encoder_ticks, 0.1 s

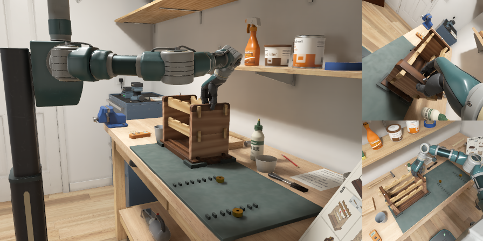R joints 89 39 -83 71 120 -79 -67, 598 -111 253, 2 0 -100, -12 99 -1, 21, tips 15 27 125, 21 64 125, 4 62 126, -13 61 122, -27 59 109. Torso joints 807. Base. Camera -15 -1171 448, 41 89 -21, 91 -42 1
3056,2490,1103,2860,3409,1152,1291,21,15,27,125,21,64,125,4,62,126,-13,61,122,-27,59,109,807,0,0,2048

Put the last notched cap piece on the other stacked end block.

3056,2490,1103,2860,3409,1153,1291,28,15,23,125,21,69,125,4,67,126,-13,66,122,-27,65,109,807,0,0,2048
